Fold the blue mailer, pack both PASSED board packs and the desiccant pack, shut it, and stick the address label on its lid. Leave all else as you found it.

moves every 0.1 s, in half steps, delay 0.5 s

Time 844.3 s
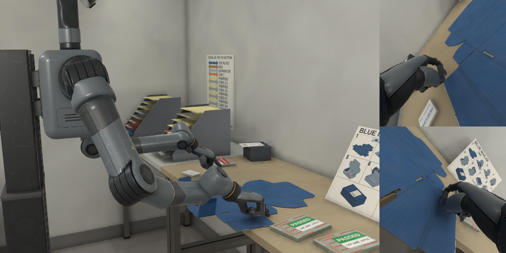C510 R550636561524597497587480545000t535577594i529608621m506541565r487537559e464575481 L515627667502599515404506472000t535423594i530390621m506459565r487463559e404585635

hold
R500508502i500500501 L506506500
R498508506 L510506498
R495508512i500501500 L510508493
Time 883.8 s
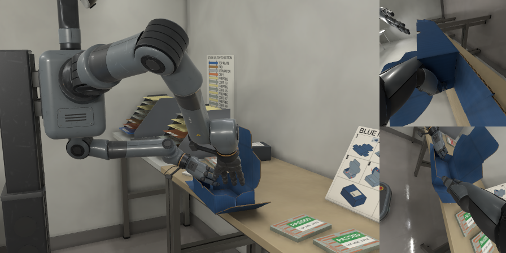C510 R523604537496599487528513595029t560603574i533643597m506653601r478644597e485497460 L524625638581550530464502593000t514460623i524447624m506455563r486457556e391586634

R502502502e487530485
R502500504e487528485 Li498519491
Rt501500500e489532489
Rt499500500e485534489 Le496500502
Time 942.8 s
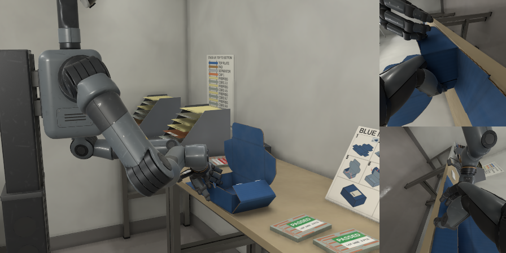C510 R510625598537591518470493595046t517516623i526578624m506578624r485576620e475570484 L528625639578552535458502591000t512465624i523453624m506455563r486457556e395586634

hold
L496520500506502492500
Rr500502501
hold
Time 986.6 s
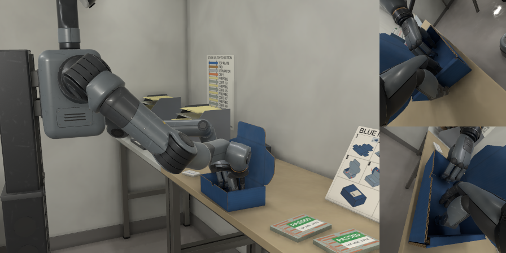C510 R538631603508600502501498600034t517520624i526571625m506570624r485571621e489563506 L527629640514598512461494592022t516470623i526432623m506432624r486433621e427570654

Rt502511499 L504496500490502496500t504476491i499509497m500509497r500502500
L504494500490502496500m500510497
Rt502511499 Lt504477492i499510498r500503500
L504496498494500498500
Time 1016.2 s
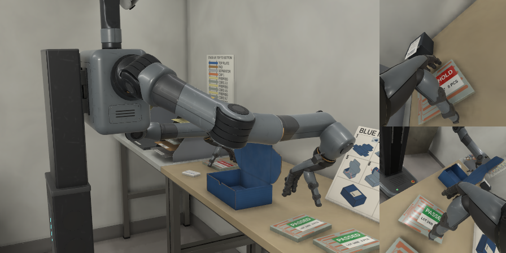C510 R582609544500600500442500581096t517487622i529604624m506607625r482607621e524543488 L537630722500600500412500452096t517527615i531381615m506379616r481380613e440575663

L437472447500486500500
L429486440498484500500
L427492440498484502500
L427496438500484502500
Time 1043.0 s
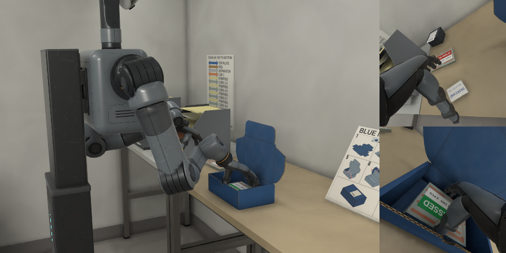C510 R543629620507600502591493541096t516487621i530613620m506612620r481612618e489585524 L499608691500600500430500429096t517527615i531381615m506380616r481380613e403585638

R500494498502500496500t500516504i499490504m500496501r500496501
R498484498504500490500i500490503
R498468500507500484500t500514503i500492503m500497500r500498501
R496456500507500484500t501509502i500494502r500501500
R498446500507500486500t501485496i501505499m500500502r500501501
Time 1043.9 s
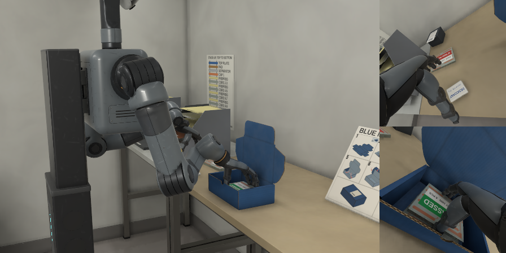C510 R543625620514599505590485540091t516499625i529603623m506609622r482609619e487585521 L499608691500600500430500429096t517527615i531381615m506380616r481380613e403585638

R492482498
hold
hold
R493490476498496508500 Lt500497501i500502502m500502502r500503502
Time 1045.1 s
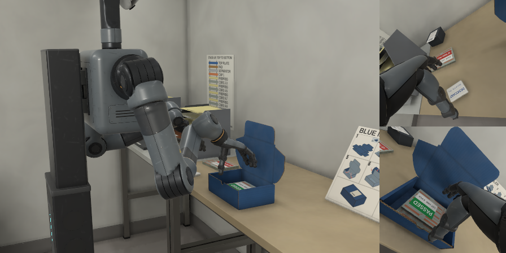C510 R539605610511599505588488547096t517484620i529609622m506610623r482610619e487584512 L499608691500600500430500429096t517520618i530386620m506386621r481387618e403585638

R527506409500480500500 L500502500t500489502i500501500r500502500
R524504419500482502500
R519502439498486502500 Lt499495500
R510502466498492500500 L500502500t499496500i500501500
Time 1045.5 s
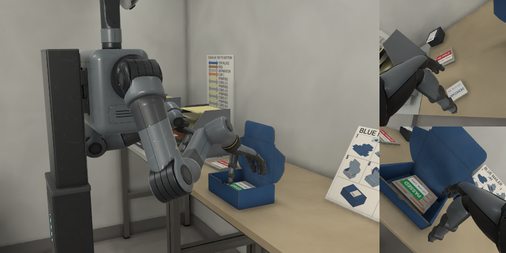C510 R545606588508599506579490561096t517484620i529609622m506610623r482610619e486576489 L499608690500600500430500429093t517513622i528405626m506402624r483402621e403585638

R502502490 Lt500495501i500503500m500502500
Lt500499500i500501500m500501500
Lt500496500i500502500m500502500
Lt500494500i500503500m500502500
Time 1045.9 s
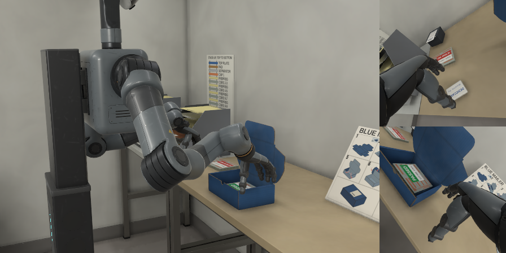C510 R550607569507600507568491573096t517484620i529609622m506610623r482610619e485561471 L499608690500600500430500429080t517503624i528406625m506406624r483406621e403585638

Lt500496500i500500501m500501500
Lt500504501i501494501m500496501r500498500
Lt500513499i501490500m500490501r500495501
Lt500515498i501490499m500487500r499490500
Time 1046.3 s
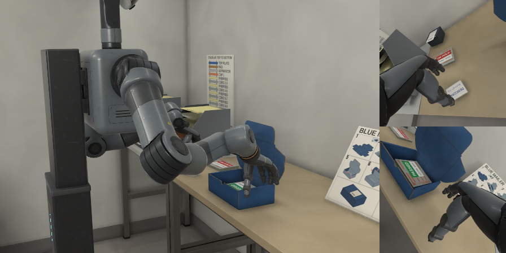C510 R552608564506600506565491575096t517484620i529609622m506610623r482610619e485557467 L499609690500600500430500429074t517499624i528408625m506407624r483406621e403585638

Lt500512497i501493498m500489499r499492500
Li501494498m500493499r499494500
Lr500495500
hold
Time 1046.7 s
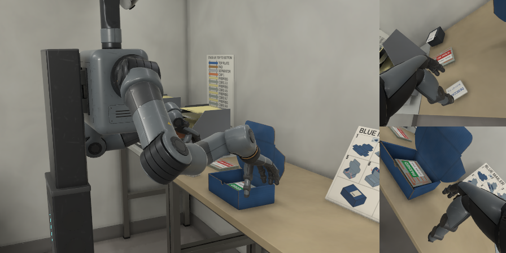C510 R552608564506600506565491575096t517484620i529609622m506610623r482610619e485557467 L499609690500600500430500429072t517496625i528407626m506408625r483406621e403585638

hold
hold
hold
L500506500t500498501i500499500m500501500r500501500
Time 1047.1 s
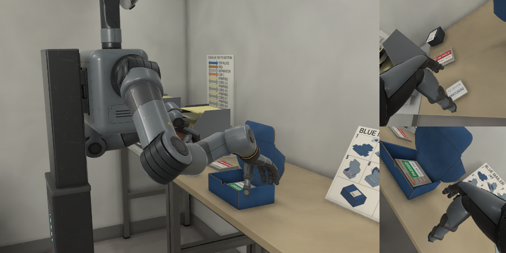C510 R552608564506600506565491575096t517484620i529609622m506610623r482610619e485557467 L499609690500600500430500429096t517511623i529398625m506395625r482397621e403585638

L500536502t500489502i500504500m500506500r501506500
L502568506i499510500m500512500r501512500
L502586506500498500500i499507500m500512500r501511500
L500588504t500496500i500504500m500505500r500504500
L500570502500500500500t500501500i500499500r500504500
L498548500t500493501i500505500m500501500
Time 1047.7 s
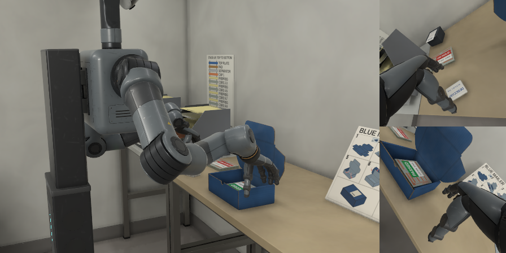C510 R552608564506600506565491575096t517484620i529609622m506610623r482610619e485557467 L499610691500600500430500429096t517512622i529397625m506393624r482394621e403585638

L500524500t500499500i500501500m500503500r500501500
L498512498t500494500i500503500r500501500
Lt501484501i500507501m500506501
R502500502 Lt501475499i499513500m500509500
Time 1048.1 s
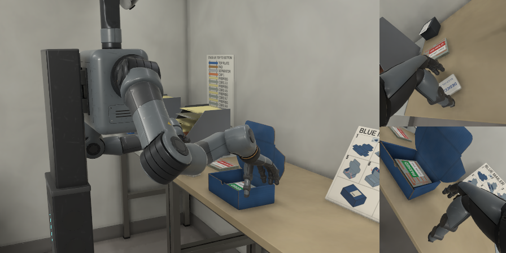C510 R552608564506600506565491575096t517484620i529609622m506610623r482610619e485557467 L500628692500600500430500428079t517501624i528406625m506405624r483404621e402586635

Lt501479500i499511500m500508500r500506500
L498508500t502483499m500506500r501507500
L498506502t502485498i499509499m500508500r501511500
Lt501486498i499511499m500510500r501512500
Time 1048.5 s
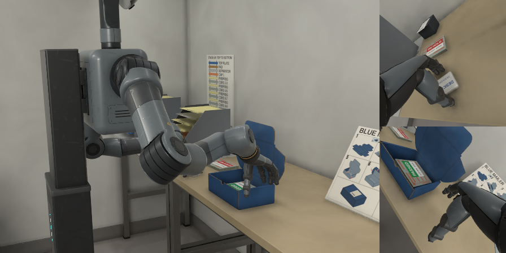C510 R552608564506600506565491575096t517484620i529609622m506610623r482610619e485557467 L500631692501600501430501428077t516500624i528408625m506405624r483407621e402586634

L498504502t501489498i499511499m500509499r501511500
Lt501488498i499512499m500507499
Lr500502499
hold
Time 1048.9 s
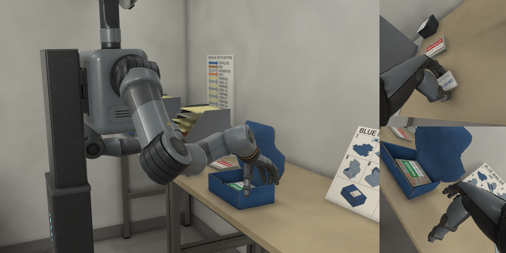C510 R552607564506600506565491575096t517484620i529609622m506610623r482610619e485557467 L500631691500600500430500428052t516484624i527417625m506413624r484412621e402586635

hold
hold
hold
hold
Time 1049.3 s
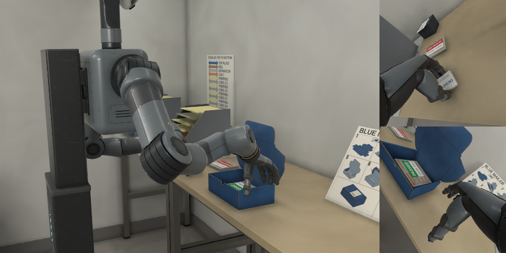C510 R552608564506600506565491575096t517484620i529609622m506610623r482610619e485557467 L500631692500600500430500428045t517482624i527420625m506420624r485421622e402586634

L498468500
L498432500e497498516
L504406496t500485497i499509499m500504500r500501500
L509402486500502500500
L522420461500508500500
L537442436500512502500
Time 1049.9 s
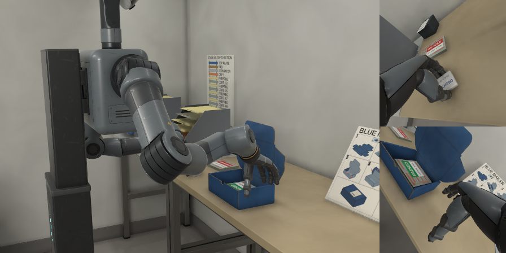C510 R552608564506600506565491575096t517484620i529609622m506610623r482610619e485557467 L500630692500600500430500428045t517482624i526421625m506421624r485421621e402586634

L546468418500514502500
L549486410500516500500
L549496408498516500500e522504493
L549496408498516500500e523500511
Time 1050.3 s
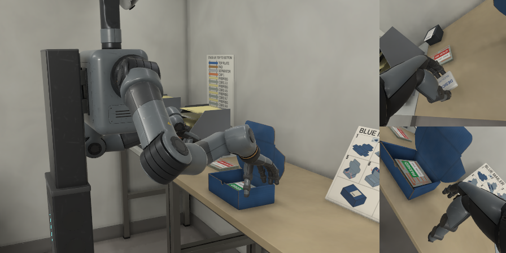C510 R552607564506600506565491575096t517484620i529609622m506610623r482610619e485557467 L501611689500600500429500429045t516482623i526421625m506420625r484420621e403586637

L549498408500516500500e525500519
L551498408500516500500e534502506
L551496410498516498500e540502496
L551496408498516498500e543498514
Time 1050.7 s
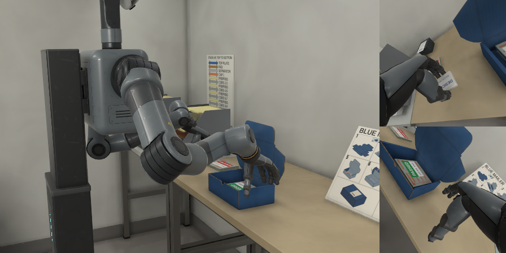C510 R552608564506600506565491575096t517484620i529609622m506610623r482610619e485557467 L511605671500600500422500438045t516482623i526421625m506420625r484420621e408587636

L551500410498514500500e549496518
L554506413498514500500e559494521
L560512417498510500500t502486498m500505499r500501500e567490525
L562516423500506500500e571486520
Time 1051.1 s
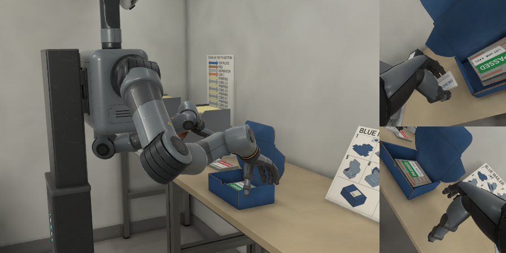C510 R552607564506600506565491575096t517484620i529609622m506610623r482610619e485557467 L521605651499600500415500447045t516482623i526421625m506420625r484420621e415587638

L557516437e565482517
L545516450e552484509
L523510473e528492501
L506502492498500498500
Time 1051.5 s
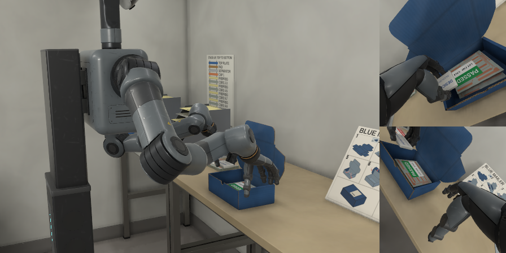C510 R552608564506600506565491575096t517484620i529609622m506610623r482610619e485557467 L533605632500600500410500457045t516482623i526421625m506420625r484420621e426586641

hold
hold
hold
hold
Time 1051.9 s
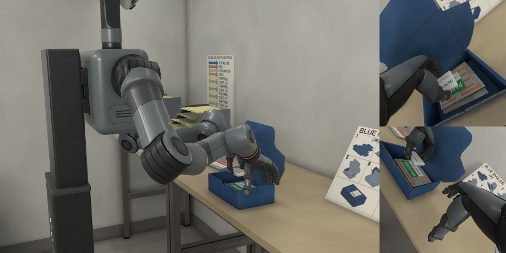C510 R552608564506600506565491575096t517484620i529609622m506610623r482610619e485557467 L544609619499600500409499458045t516482623i526421625m506421625r484420621e440583644

L514510505
L524520509500502500500
L520528509
L508534504
L498534498
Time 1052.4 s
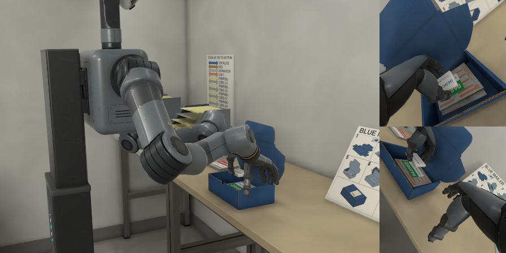C510 R552608564506600506565491575096t517484620i529609622m506610623r482610619e485557467 L544609619500600500409500458045t516482623i526421625m506421625r484420621e441583644

L494532496
L492526498
L494522498
L496516498
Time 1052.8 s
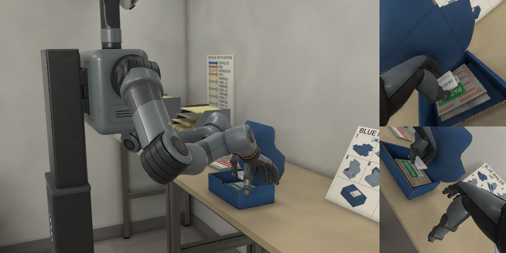C510 R552608564506600506565491575096t517484620i529609622m506610623r482610619e485557467 L547613620500600500409500459045t516482623i526421625m506421625r484420621e443582644

L496514498
hold
hold
hold
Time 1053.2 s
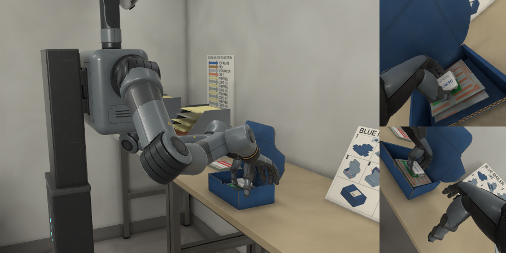C510 R552608564506600506565491575096t517484620i529609622m506610623r482610619e485557467 L547620620500600500409500459045t516482624i526421625m506421625r484420621e441583644

Lt501493499i500504499m500502499
Lt500499500i500501500m500501500r500501500
Lt500501500i500499500m500499500r500499500
Lt500501500i500498500m500498500r500498500
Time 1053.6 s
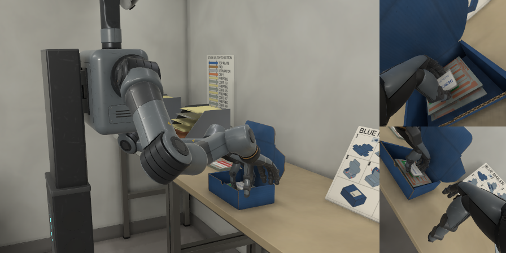C510 R552608564506600506565491575096t517484620i529609622m506610623r482610619e485557467 L546623619500600500409500459045t516482624i526421625m506421625r484420621e440583643

Lt500502500i500498500m500497500r500497500
Lt500502500i500497500m500497500r500496500
Lt500510500i501492500m500492500r499492500
Lt500514500i501488500m500488500r499487500
Lt500514500i501489500m500489500r499488500
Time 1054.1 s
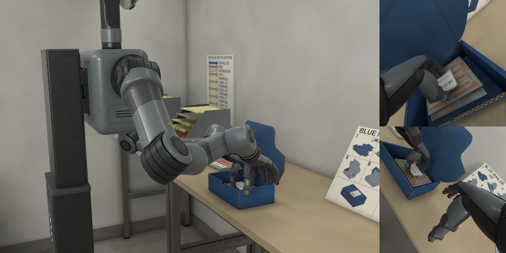C510 R552608564506600506565491575096t517484620i529609622m506610623r482610619e485557467 L546623619500600500409500459047t516484624i527420625m506420625r484420621e440583643

Lr499494500
hold
hold
hold
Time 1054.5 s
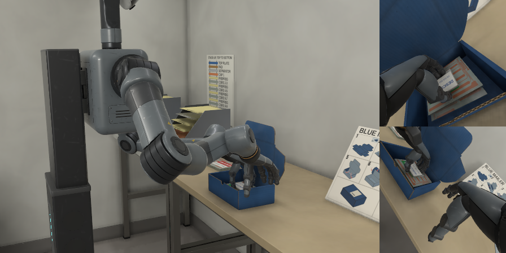C510 R552608564506600506565491575096t517484620i529609622m506610623r482610619e485557467 L546623619500600500409500459055t516487624i527416625m506416625r484415621e440583643

Lt501500500
L498494500
L498488500
L500482500
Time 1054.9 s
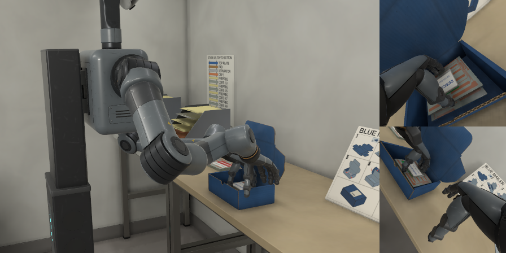C510 R552608564506600506565491575096t517484620i529609622m506610623r482610619e485557467 L546623619500600500409500459080t516501624i528405625m506405625r483404621e440583643

L502474500
L502470500
L504472502
L498466500
L488456495e502498506
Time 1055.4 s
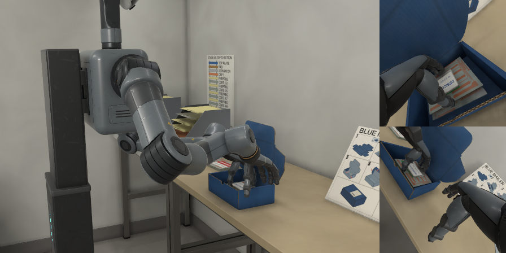C510 R552608564506600506565491575096t517484620i529609622m506610623r482610619e485557467 L546621619500600500409500458080t517501624i528405625m506405625r483404621e440583643

L484460493
L492480496
L498496500
hold
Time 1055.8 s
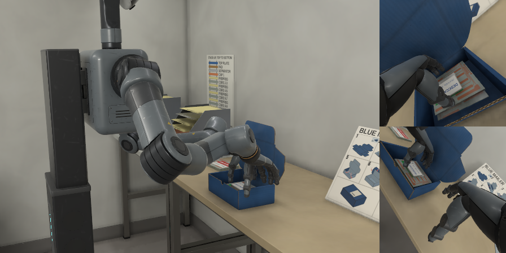C510 R552608564506600506565491575096t517484620i529609622m506610623r482610619e485557467 L546615619500600500409500459080t517501624i528405625m506405625r483404621e441583643

hold
L478484491
L457468480
L447474475
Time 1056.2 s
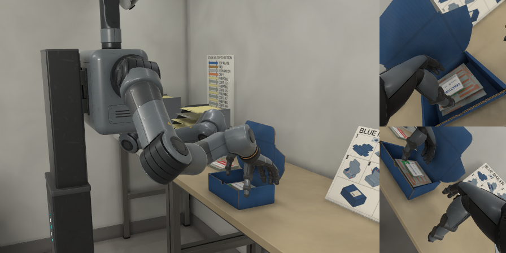C510 R552607564506600506565491575096t517484620i529609622m506610623r482610619e485557467 L544609618500600500409500459080t517501624i528405625m506405625r483404621e441583644

L447490475
L467498484
L488500493
hold
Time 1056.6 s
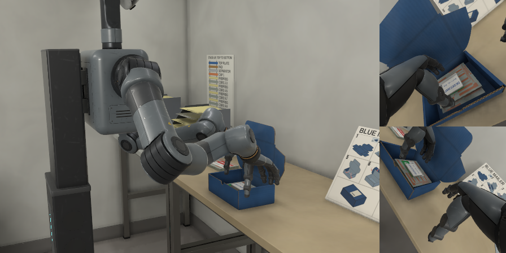C510 R552608564506600506565491575096t517484620i529609622m506610623r482610619e485557467 L541606617500600500409500459080t517501624i528405625m506405625r483404621e440583644

hold
hold
L500500500
B496500499
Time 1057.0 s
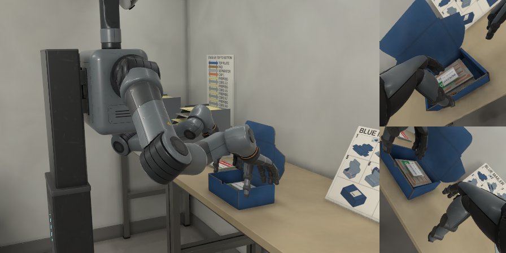C510 R552607564506600506565491575096t517484620i529609622m506610623r482610619e485557467 L532604613500600500409500459080t517501624i528405625m506405625r483404621e434585643

B484500497
B471500495
B467500491
B476500490
